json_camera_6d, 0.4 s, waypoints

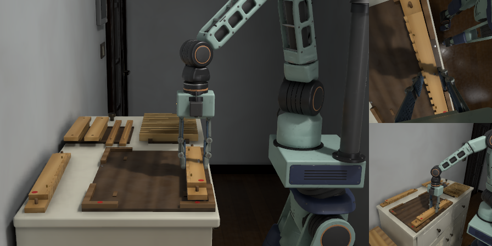R 26 98 1371, -1 97 23, 100 1 2, 44. Base. Camera 480, 1 -97 -25
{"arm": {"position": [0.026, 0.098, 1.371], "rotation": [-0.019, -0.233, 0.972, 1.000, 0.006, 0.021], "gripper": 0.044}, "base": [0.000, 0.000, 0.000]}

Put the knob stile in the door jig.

{"arm": {"position": [0.027, 0.101, 1.374], "rotation": [-0.019, -0.250, 0.968, 1.000, 0.003, 0.021], "gripper": 0.032}, "base": [0.000, 0.000, 0.000]}
